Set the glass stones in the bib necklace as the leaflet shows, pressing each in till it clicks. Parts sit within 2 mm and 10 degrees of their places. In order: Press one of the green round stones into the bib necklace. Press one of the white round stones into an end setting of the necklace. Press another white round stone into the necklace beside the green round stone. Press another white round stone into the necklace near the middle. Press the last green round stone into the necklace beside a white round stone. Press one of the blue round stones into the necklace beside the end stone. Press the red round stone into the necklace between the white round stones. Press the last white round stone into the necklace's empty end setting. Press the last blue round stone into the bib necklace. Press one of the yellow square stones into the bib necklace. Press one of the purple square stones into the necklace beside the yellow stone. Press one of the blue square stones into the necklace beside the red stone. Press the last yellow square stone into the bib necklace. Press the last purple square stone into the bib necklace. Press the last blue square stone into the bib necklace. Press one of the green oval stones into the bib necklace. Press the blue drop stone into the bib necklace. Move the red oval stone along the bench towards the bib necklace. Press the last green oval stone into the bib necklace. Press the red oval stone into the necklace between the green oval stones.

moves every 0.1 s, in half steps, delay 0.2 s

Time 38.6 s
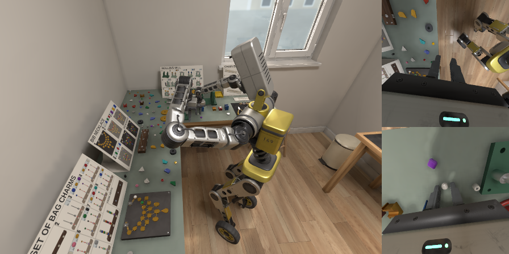C539 R513721568500600500403500477025e576636550 L492644443500600501599500486024e482611375

hold
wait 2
R500496500
R500494500499500498500
R500494500
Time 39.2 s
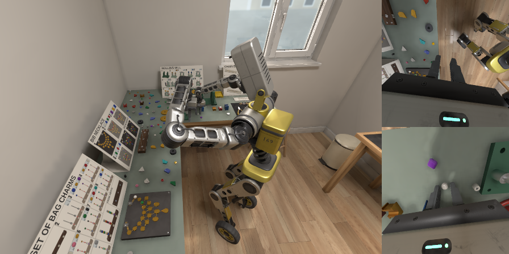C539 R513721568500600500403500477025e576636550 L491645443500600500599500487024e482611375

hold
hold
hold
R500500500500500500476
hold
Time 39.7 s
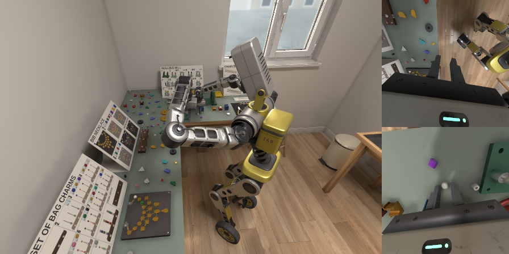C539 R513720568500600500403500477025e576636550 L491645444500600500599500487024e482611375

hold
hold
R500488500500502500500
R500466500500506500500
R499438498500522500500
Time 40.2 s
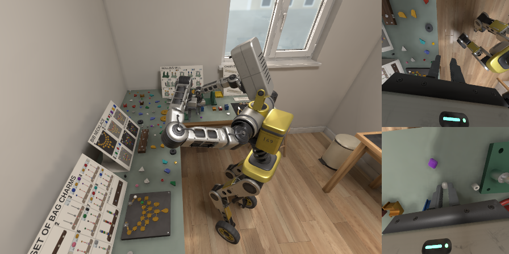C539 R513720568500600500403500477014e576636550 L491645444500600500599500486024e482611375

R497414492500546500500
R487412472500562500500
R475430444500566500500
R467458423500566500500
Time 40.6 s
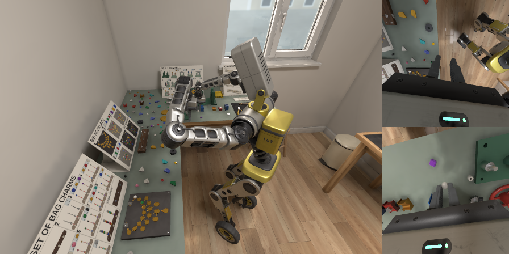C539 R513708567500600500400500494014e578629551 L491645444500600500599500487024e482611375

R464482415500562500500e467468472
R468496424500552500500
R475500444500540500500
R484502467498526501500
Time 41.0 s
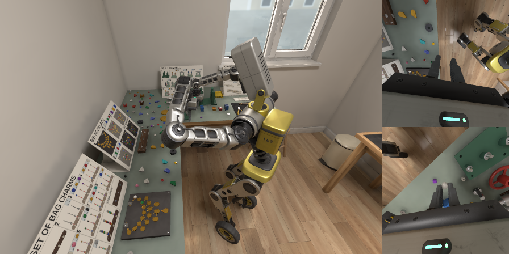C539 R507698553500600500409500540014e575620547 L491645443500600500599500487024e482611375

R495502486
R499500496
hold
hold
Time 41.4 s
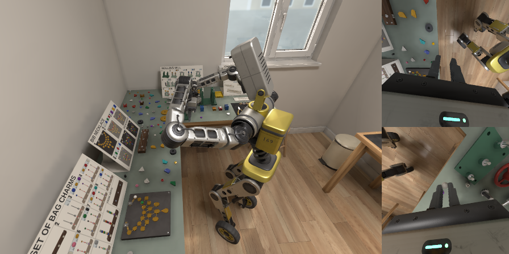C539 R503698545500600500419500558014e571619544 L491645444500600500599500486024e482611375

B500500503
B500500511
B500500523
R499500498 B500500536
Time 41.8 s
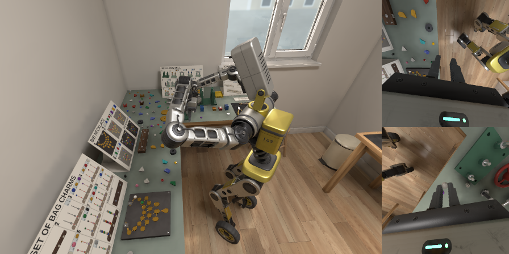C539 R503698545499600500418500558014e571619544 L491645443500600500599500487024e482611375

L499500498 B500500548
R499500498 L500500497 B500500558
R499500498 L500500497 B500500566
B500500572
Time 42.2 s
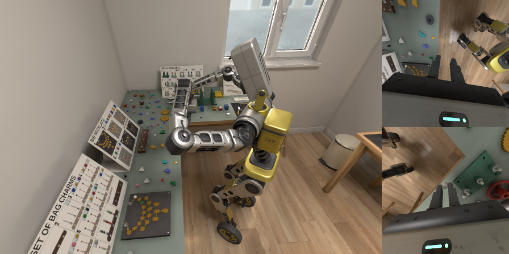C539 R492698535500600500413500549014e560619541 L491645434500600500600500496024e489611364

R499500498 B500500576
B500500579
B500500579
B500500576
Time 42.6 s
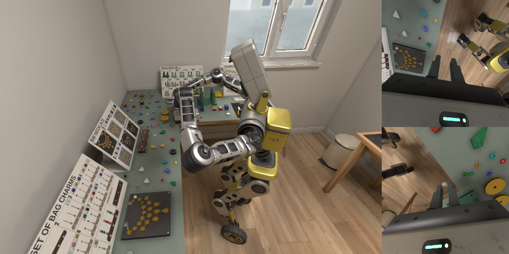C539 R473698512500600500405500530014e539619532 L494645412500600501599500517024e506611344

B500500572
B500500566
B500500558
B500500548
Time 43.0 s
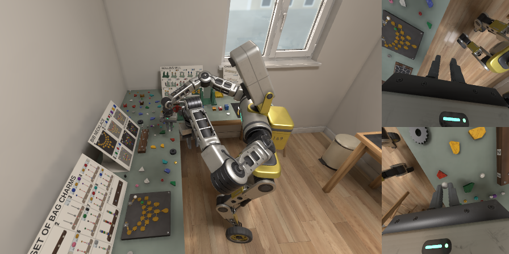C539 R459698483500600500400500508014e518619517 L501645391500600501592500539024e529611327

R500500503 B500500537
B500500525
R500500503 L498500501 B500500512
R501500504 B503500508
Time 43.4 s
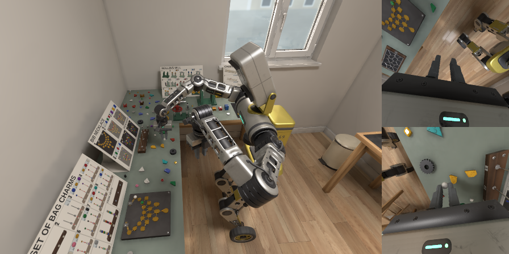C539 R453698463500600500400500493014e507619506 L509645378500600501585500552024e545611319

L500500503 B510500516
R499502498 B519501531
R498502494 B527501546
L498502497 B534502558
